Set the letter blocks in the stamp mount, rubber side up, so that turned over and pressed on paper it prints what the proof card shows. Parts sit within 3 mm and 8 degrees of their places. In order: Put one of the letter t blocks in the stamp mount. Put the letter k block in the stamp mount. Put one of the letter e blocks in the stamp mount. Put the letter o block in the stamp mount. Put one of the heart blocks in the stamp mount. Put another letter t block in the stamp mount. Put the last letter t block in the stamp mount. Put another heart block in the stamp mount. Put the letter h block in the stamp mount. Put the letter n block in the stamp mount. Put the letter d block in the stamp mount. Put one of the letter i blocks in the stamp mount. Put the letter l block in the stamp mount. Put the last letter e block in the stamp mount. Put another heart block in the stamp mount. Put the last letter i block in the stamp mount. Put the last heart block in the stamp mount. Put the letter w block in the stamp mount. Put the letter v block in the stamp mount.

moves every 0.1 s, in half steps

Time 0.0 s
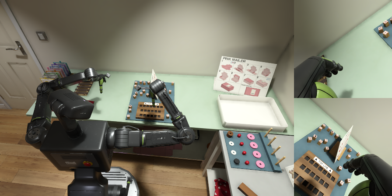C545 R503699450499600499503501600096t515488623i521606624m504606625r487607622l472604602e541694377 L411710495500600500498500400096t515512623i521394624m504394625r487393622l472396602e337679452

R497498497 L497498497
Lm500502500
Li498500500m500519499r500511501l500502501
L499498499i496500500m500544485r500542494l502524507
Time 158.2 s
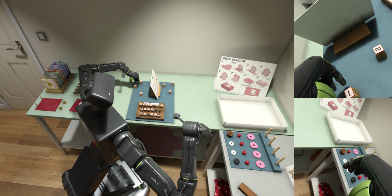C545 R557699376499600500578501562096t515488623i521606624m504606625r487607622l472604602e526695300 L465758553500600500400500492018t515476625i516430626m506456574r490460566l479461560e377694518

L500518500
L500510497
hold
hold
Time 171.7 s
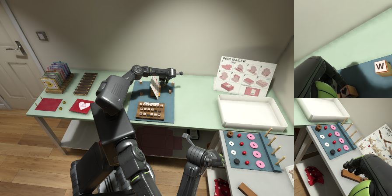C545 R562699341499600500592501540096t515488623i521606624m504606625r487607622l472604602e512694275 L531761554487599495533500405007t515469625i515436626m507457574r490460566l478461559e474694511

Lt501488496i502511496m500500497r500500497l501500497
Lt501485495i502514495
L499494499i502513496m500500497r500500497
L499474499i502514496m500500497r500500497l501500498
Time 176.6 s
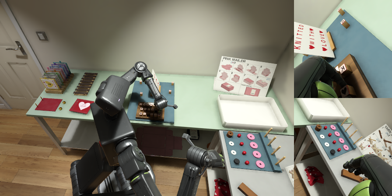C545 R562699341499600500592501540096t515488623i521606624m504606625r487607622l472604602e512694275 L516758475486599504488503401008t515469625i515436626m507455563r490458556l478458551e481682506

Lt501506500i500495500m500500502r500501502l500501501
Lt500505500m500501505r500503503l501503503
L499500501t500503500i500498500m499500506r500501506l500502504
Lm499500506r500501504l501502506
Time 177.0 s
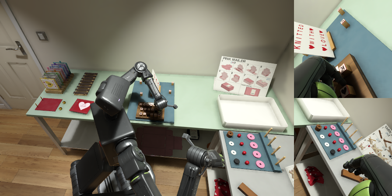C545 R562699341499600500592501540096t515488623i521606624m504606625r487607622l472604602e512694275 L516758475486599504489503401016t515474624i515432626m507456568r490460559l478460553e481682506

L497486500m499500506r500500503
L497460500i500501500m500501504r500500502l501500504e497458494
L506450523m500500503r500500502l500500502e484442502
L522458561500500497500r500500502e464462520
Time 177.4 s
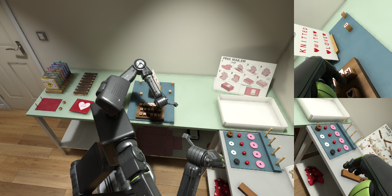C545 R562699341499600500592501540096t515488623i521606624m504606625r487607622l472604602e512694275 L517752477486599504488503401015t515475624i515432626m506457573r490460563l479461559e479675506

L535474596499502496500r500500502l500500501e448482533
L541488613497502494500r500500502
L546494617498502493500
L547498615498502493500
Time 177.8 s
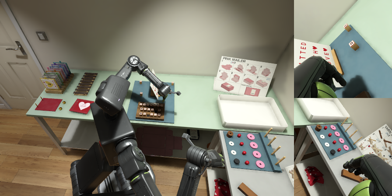C545 R562699341499600500592501540096t515488623i521606624m504606625r487607622l472604602e512694275 L526749499490599503487501401016t515475624i515432626m506456574r490460565l478461559e469674513

L547502615498502493500
L547502618500504494500
L547502618500504494500
L546502617500502492500
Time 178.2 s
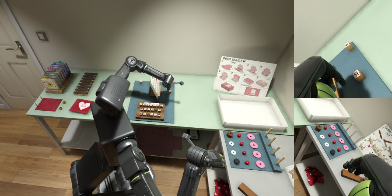C545 R562699341499600500592501540096t515488623i521606624m504606625r487607622l472604602e512694275 L537749525493600501485500401016t515475624i515432626m506456574r490460566l479461560e465677515

L545502614500502492500
L545502608498502493500
L541506598498502493500e535522484
L534510583500502494500
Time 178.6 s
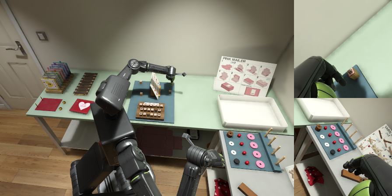C545 R562699341499600500592501540096t515488623i521606624m504606625r487607622l472604602e512694275 L546750546497600500484499401016t515475624i515432626m506456574r490460566l479461560e470682514

L526512562501502496500
L519516544
L512516525500500497500
hold
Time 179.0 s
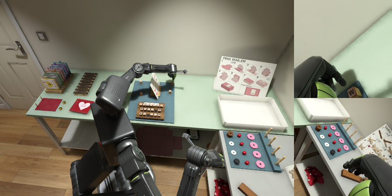C545 R562699341499600500592501540096t515488623i521606624m504606625r487607622l472604602e512694275 L551753559499600500483500401016t515475624i515432626m506456574r490460566l479461560e476688510

hold
hold
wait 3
L499498499
hold
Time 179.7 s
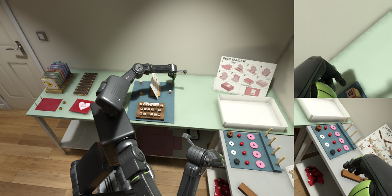C545 R562699341499600500592501540096t515488623i521606624m504606625r487607622l472604602e512694275 L552754559500600500483500401016t515475624i515432626m506456574r490460566l479461560e476688510

L499496499
hold
hold
L496504504t500502500i500498500
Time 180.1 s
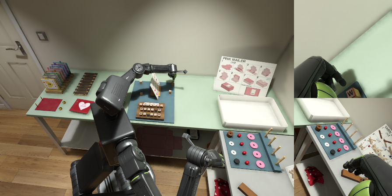C545 R562699341499600500592501540096t515488623i521606624m504606625r487607622l472604602e512694275 L552753559500600500483500401016t515475624i515432626m506456574r490460566l479461560e476688510

L494512509
L494522506
L499526501
L497526500
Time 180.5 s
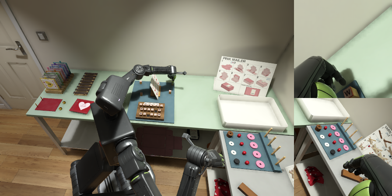C545 R562699341499600500592501540096t515488623i521606624m504606625r487607622l472604602e512694275 L552759560500600500483500401018t515477624i515430626m506456574r490460566l479461560e477691509

L497518500
L497510500
hold
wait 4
L497496500
